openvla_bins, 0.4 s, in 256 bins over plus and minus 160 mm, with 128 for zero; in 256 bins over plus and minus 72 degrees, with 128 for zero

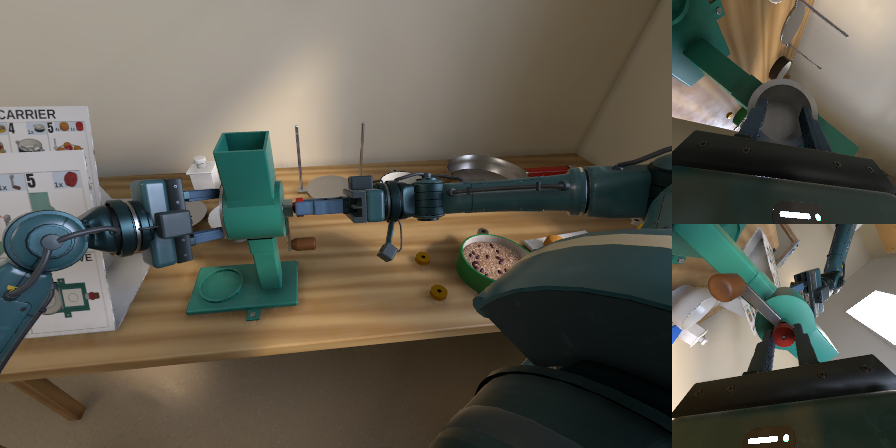R -53 -27 477, -99 7 -9, 10 16 -98, 27. L -168 -20 464, 65 -17 74, -5 -98 -19, 45. Base. Head -36 39. Camera 464, 0 -78 -63

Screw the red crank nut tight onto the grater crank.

128 128 128 49 134 121 56 128 128 128 128 128 128 113 128 128 128 128 128
